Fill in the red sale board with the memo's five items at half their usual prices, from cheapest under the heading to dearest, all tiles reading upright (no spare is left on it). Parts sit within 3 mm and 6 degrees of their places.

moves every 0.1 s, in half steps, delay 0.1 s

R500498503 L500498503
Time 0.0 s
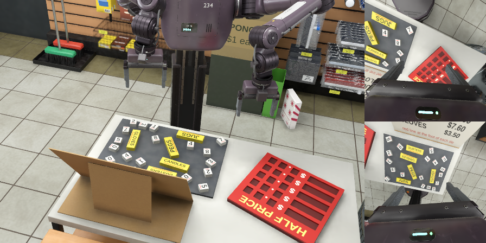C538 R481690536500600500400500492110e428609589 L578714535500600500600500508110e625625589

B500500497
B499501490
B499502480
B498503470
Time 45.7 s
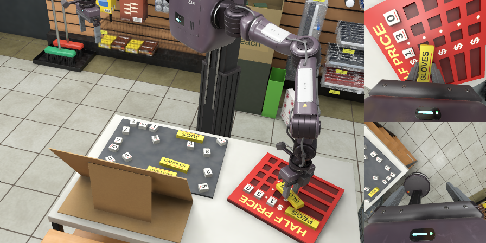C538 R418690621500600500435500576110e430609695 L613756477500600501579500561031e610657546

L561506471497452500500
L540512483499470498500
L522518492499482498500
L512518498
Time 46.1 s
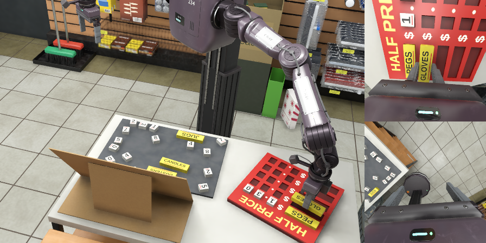C538 R418690621500600500435500576110e430610695 L623758472500600500560500580031e604660541

L504514502500498500500e482506491
L500508503
hold
L499498506
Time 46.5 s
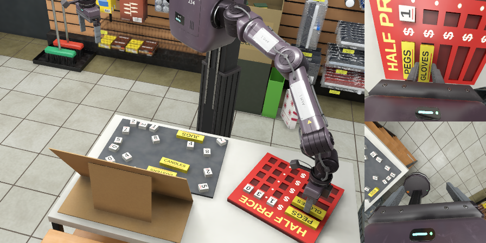C538 R418690621500600500435500576110e430609695 L623761472500600500558500581031e601662539

hold
hold
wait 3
L498496507
hold
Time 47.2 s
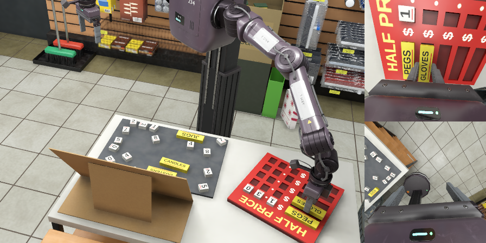C538 R418690621500600500435500576110e430609695 L623761472500600500558500581031e601662539

hold
hold
hold
L498502504
L498506504
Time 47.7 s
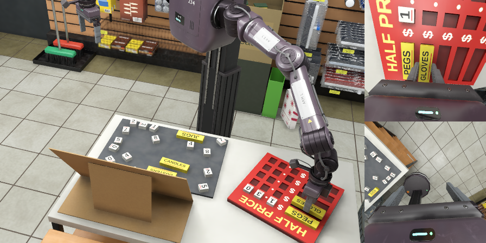C538 R418690621500600500435500576110e430609695 L623761472500600500558500581031e601662540

L498506504
L501506504
L501506504
L500504503
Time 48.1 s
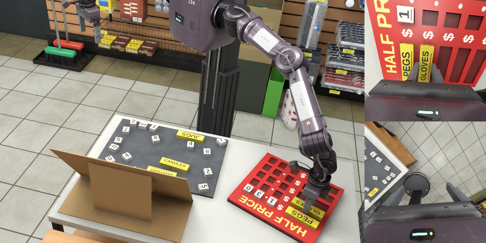C538 R418690621500600500435500576110e430609695 L623763472500600500558500581031e601662539

L500502503
hold
hold
L500498503500500500510
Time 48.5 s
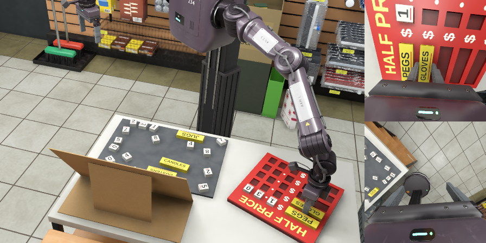C538 R418690621500600500435500576110e430609695 L623764472500600500558500581031e601663539

L500498503500500500506
hold
hold
L499496506
L499482506
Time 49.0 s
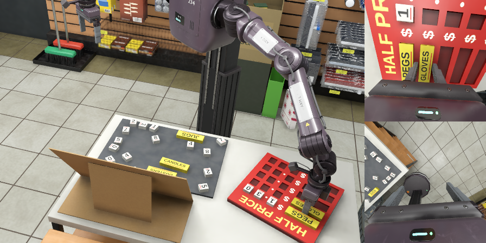C538 R418690621500600500435500576110e430609695 L623764472500600500558500581037e601663539

L499468506500500500496
L493464511500508500500
L480466516500518500500
L463478530500536500500
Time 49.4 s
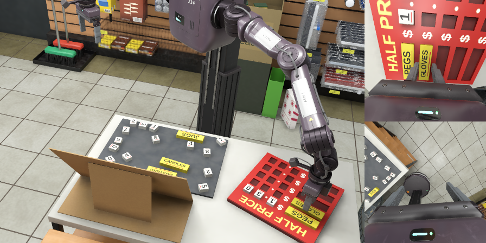C538 R418690621500600500435500576110e430609695 L622759473500600500560500580033e604660541

L444492545500554500500
L426496558500572500500
L409496566500586500500
L405498570500590500500e528496531
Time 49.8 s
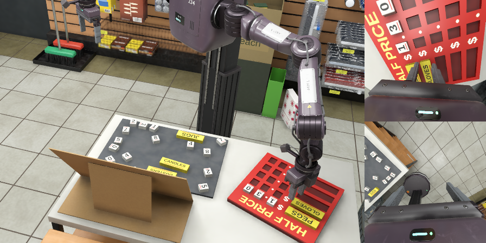C538 R418690621500600500435500576110e430609695 L608756484500600500591500542033e617655552

L403500571501592502500e520500522
L403500571501592502500
L406498571500590500500
L406498571500590500500
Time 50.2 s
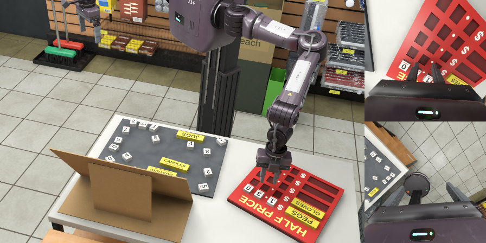C538 R418690621500600500435500576110e430609694 L589757497500600499598500481033e620655556

L406498568501590502500
L406498571503590500500
L406498571502592499500
L407500570500592500500
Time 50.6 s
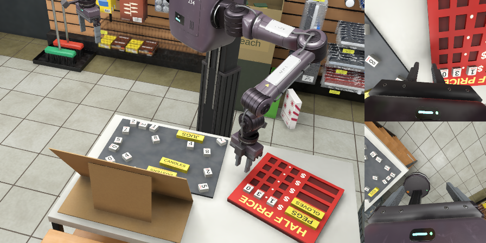C538 R418690621500600500435500576110e430609694 L568756513500600500562500421033e619654554

L406500571501590502500
L406498571501590502500
L405498570500590500500
L406498568500590500500
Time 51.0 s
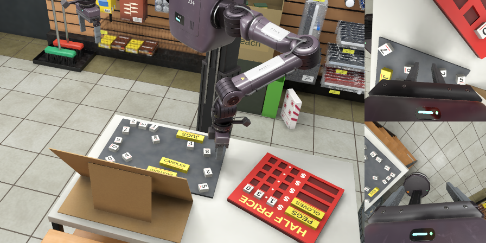C538 R418690621500600500435500576110e430609694 L544757530500600500486500401033e607657543

L405498570500592500500e415522446
L406498571500592500500e402518449
L406496568500590500500e393516453
L409498572500590500500
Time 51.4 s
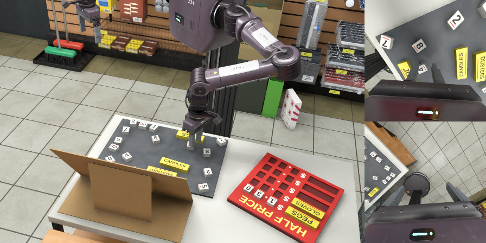C538 R418690621500600500435500576110e430609694 L522757545500600500424500434033e586662532

L406498571500590500500
L406498571500590500500e368502481
L407498570501588502500e361480494
L418498561501578502500e376474506
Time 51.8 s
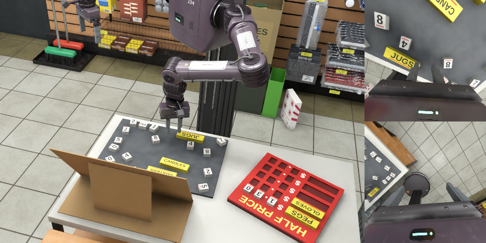C538 R418690621500600500435500576110e430609695 L504757559501600500400501491033e565663528

L432498550500566500500e401484511
L452500536500548500500
L469502525501532502500
L486508514500518503500
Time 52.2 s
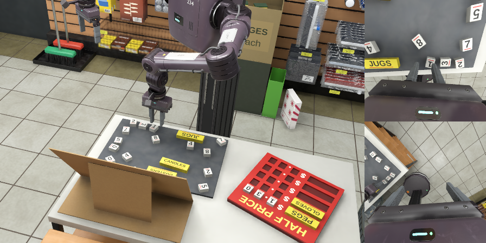C538 R417690621500600500435500576110e430610695 L488757570501600500409501541033e543660530

L495514507
L498512501500502500500
L501506502
L501502502
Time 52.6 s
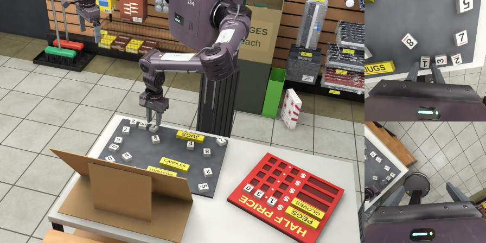C538 R418690621500600500435500576110e430610695 L486759572500600500413500549033e539661531

hold
hold
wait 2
L504500499
hold
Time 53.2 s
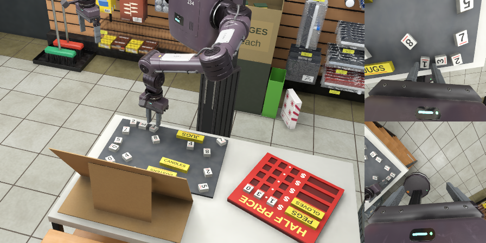C538 R418690621500600500435500576110e430610695 L486759572500600500413500549033e539661532

L504500499
hold
hold
hold
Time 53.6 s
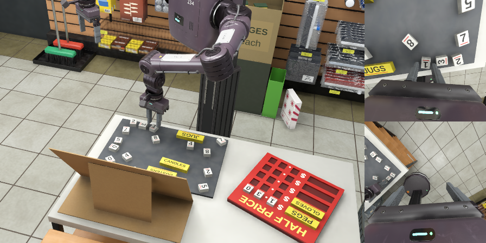C538 R418690621500600500435500576110e430610695 L486760571500600500413500549033e540661531

L501508502
L501516502
L501518502
L501518502
